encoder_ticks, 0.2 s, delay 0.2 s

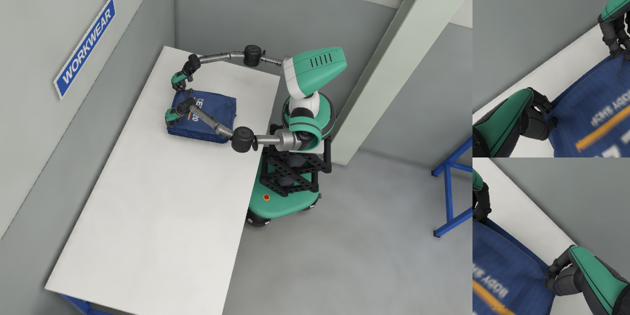R joints 96 18 -77 50 71 -70 28, 710 -100 908, -18 6 -98, 98 11 -18, 1, tips 16 35 126, 21 51 126, 5 52 126, -13 48 122, -27 49 110. L joints 107 23 -101 59 89 -60 34, 692 105 901, -19 -6 -98, -98 11 18, 3, tips 17 -43 121, 21 -63 125, 4 -61 125, -12 -57 122, -27 -58 109. Torso joints 192. Base. Camera 431 1340 2623, -4 -53 -85, -99 -12 12
3144,2250,1168,2619,2859,1254,2362,1,16,35,126,21,51,126,5,52,126,-13,48,122,-27,49,110,3269,2306,894,2717,3062,1360,2434,3,17,-43,121,21,-63,125,4,-61,125,-12,-57,122,-27,-58,109,192,0,0,2048

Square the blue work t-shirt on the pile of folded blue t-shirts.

3151,2235,1171,2588,2859,1258,2347,0,20,73,108,19,31,116,5,42,120,-13,47,121,-27,49,110,3267,2297,899,2696,3063,1362,2421,0,18,-64,111,20,-45,119,4,-53,122,-12,-55,122,-27,-57,109,192,0,0,2048
